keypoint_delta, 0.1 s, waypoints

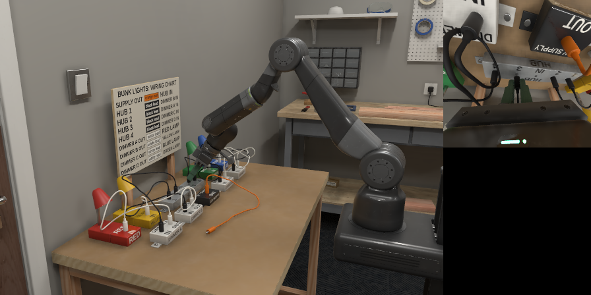R -120 503 1396, -58 81 5, -8 1 -100, 11. Base. Camera 567, 0 27 96, 100 1 0

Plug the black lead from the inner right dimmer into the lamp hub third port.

R500503501499500487501500509 B500500500
